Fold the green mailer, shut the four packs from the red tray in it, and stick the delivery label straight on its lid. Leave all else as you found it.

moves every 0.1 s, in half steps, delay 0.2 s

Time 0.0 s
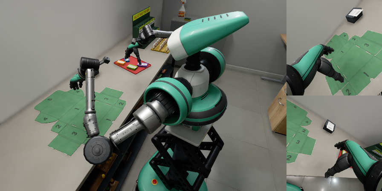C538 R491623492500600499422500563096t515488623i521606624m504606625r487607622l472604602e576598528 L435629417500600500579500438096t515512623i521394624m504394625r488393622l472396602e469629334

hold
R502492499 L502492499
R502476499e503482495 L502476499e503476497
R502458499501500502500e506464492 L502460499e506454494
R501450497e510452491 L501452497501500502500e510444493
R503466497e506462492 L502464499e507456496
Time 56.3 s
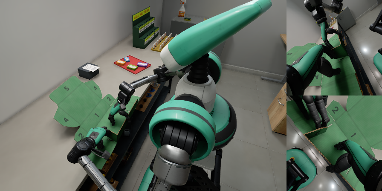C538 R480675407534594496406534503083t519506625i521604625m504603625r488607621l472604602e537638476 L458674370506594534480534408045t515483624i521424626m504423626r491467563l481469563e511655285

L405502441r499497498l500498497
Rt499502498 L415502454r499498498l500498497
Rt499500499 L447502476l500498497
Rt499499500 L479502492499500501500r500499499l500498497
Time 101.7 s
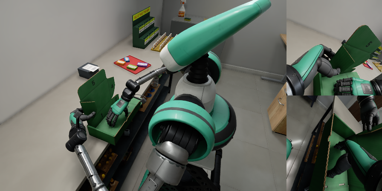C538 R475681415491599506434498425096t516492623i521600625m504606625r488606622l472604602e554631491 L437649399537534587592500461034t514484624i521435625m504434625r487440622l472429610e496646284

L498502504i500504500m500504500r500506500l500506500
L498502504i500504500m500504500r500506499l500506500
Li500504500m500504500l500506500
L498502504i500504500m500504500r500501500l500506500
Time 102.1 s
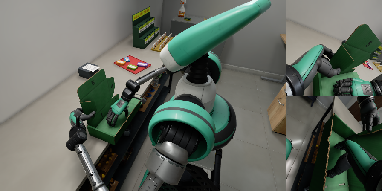C538 R475681415491599506434498425096t516492623i521600626m504606625r488606622l472604602e554631491 L437649400537534587592499461029t514484624i521440625m504439625r487447622l472436610e496646285

Li500504500m500504500l500506500
L500502503i500504500m500504500l500506500
Li500504500m500504500l500506500
Li500505500m500504500
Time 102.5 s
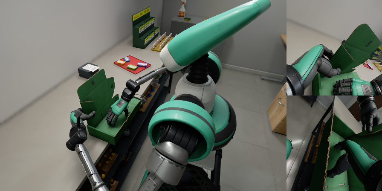C538 R475681415491599506434498425096t516492623i521600626m504606625r488606622l472604602e554631491 L437649400537534587592500461025t515484624i521444625m504444625r487447622l472443610e496646285

Ri501491502 Li500499500m500504500
Lt501484498i500505498m500501499r500502499l501502499
Lt502473495i499509496m500502498r501504498
Lt503466491i499514493m500505496r501504498
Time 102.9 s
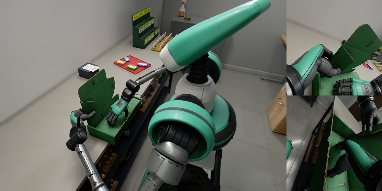C538 R475681415491599506434498425096t516492623i521600626m504606625r488606622l472604602e554631491 L437649400537534587592500461021t515483624i521446625m504447625r487448622l472447609e496646285

Lt502477493i499514493m501507496r501505498
Lt502481494i499517493m501507498r501505498l500503500
Rm500501500 L496500498
Lt502480493i498518493m500507498
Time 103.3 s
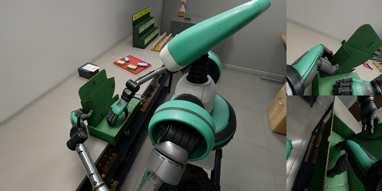C538 R475681415491599506434498425096t516492623i521600626m504606625r488606622l472604602e554631491 L438649401537534587592500461003t515468622i521450624m505450623r488451621l473449609e496646285

Lt502478492i498518492m500508497r500504498
Rt500500501 Li498518492m500508497
hold
hold
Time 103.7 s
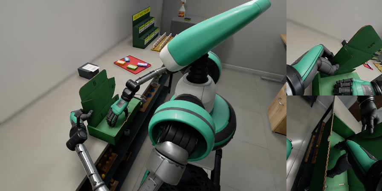C538 R475681415491599506434498425096t516492623i521600626m504607625r488606622l472604602e554631491 L437649400537534587592500461002t516469623i522452625m505452624r488452620l473451609e496646285

L499502501
Rt500500499
Lt502475491r501503499
hold
hold
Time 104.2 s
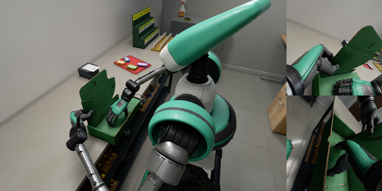C538 R475681415491599506434498425096t516492623i521600626m504607625r488606622l472604602e554631491 L437649400537534587592500461002t515470623i521453625m504452624r488452620l473451609e496647285

hold
Lt501475491i498516492m500508495
hold
hold
Rm500499500
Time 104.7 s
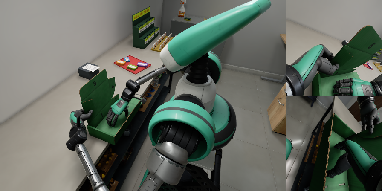C538 R475681415491599506434498425096t516492622i521600626m504607625r488606622l472604602e554631491 L437649400537534587592500461002t515470623i521453625m502453624r488453620l473451609e496646285

hold
hold
hold
Lm503508495r500502500
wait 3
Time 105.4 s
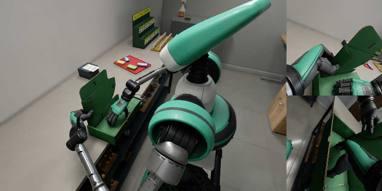C538 R475681415491599506434498425096t516492622i521600626m504606625r488606622l472604602e554631491 L437649400537534587592500461002t515470623i521453625m507453624r488453621l473451609e496646285

hold
hold
Lr500503499
hold
hold
hold
Li498515493m498509495r501504498
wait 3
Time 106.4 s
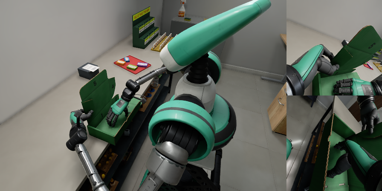C538 R475681415491599506434498425096t516492622i521600626m504606625r488606622l472604602e554631491 L437649400537534587592500461002t515470623i520453625m504453624r487453621l473451609e496646285

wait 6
Lt501477493i500514493r501503499
Lt500489498i500506498m501504498r500501500
Lt500500499i500499500m500499500r500499500
Lt500501500l500499500
Lt500501500i500497501m500498500r500498500l500498500
Lt500501500i500495502m500497500r500497500l500497500
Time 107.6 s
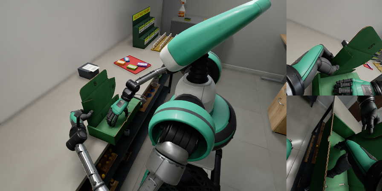C538 R475681415491599506434498425096t516492622i521600626m504606625r488606622l472604602e554631491 L437649400537534587592500461005t515473624i520453624m502452624r487453621l473451609e496646285

Lt500502499i500495501m499496500r500496500l499495500
Lt500507499i500483499m500489500r500488500l499485501
Lt500512500i500480500m500479502r499476502l499481501
Lt501518500i501478500m500480502r499477501l500477500
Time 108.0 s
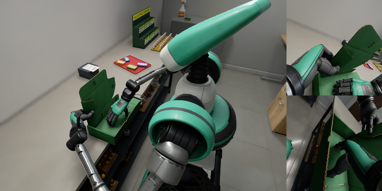C538 R475681415491599506434498425096t516492622i521600626m504606625r488606622l472604602e554631491 L437650400537534587592499461015t515477624i520447625m502447624r487447621l472444609e496646285

Lt501522499i501480500m501483500r501479500l500483500
Lt501523498i501481500m502485500r501487499l499480499
Lt501525497i501481500m502480500r501483499l501483498
Lt498522495i500482500m501477500r500483500l501485496
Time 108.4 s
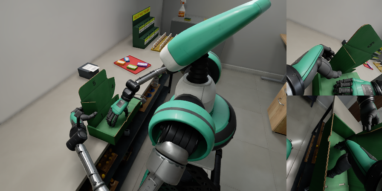C538 R475681415491599506434498425096t516492622i521600626m504606625r488606622l472604602e554631491 L437649400537534587592499461066t515502623i520419625m503423625r487420622l471418610e496646285

Lt501514496i500486500m500478500r500480499l501487495
Lt500498501i500490500m500485500r500488500l500489495
Lt501491503i500495499m500492499r500492499l500492496
Lt500490504i500496499r500495500
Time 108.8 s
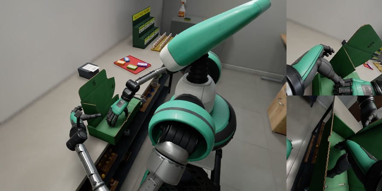C538 R475681415491599506434498425096t516492622i521600626m504606625r488606622l472604602e554631491 L437649400537534587592500461096t515522619i521398625m504397626r487398622l472399604e496647285

Lt500492503
Lt499494502
L496500501
Lt500496501
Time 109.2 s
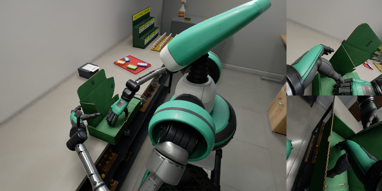C538 R475681415491599506434498425096t516492622i521600626m504606625r488606622l472604602e554631491 L437649400537534587592500461096t515513623i521395624m504394625r487393622l472396602e496646285

Rt501500500 L496500498
hold
L497500497
L497500497t500499500
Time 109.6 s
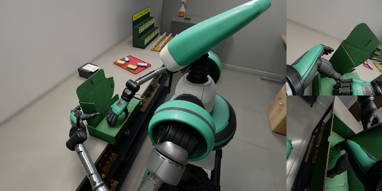C538 R475681415491599506434498425096t516492622i521600626m504606625r488606622l472604602e554631491 L437649400537534587592500461096t515510623i521394624m504394625r487393622l472396602e496646285

L499500496t500499500
L500500494t500501500
L500500494
L500500492
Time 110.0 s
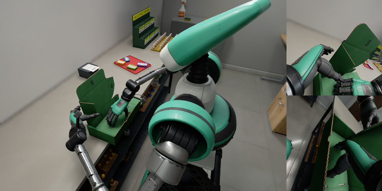C538 R475681415491599506434498425096t516492622i521600626m504606625r488606622l472604602e554631491 L437649399536534587592500461096t515511623i521394624m504394625r487393622l472396602e496646285

L500500492t500501500
L502500487
L500500483
L495500472500498500500
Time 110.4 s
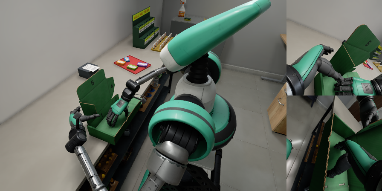C538 R475681415491599506434498425096t516492622i521600626m504606625r488606622l472604602e554631491 L438649397537534587592500461096t515512623i521394624m504394625r487393622l472396602e497645283

L490502460499492499500e515480469
L480502447499488499500e519474462
L472502438500484500500e522474462
L488502432494500508500e528478465
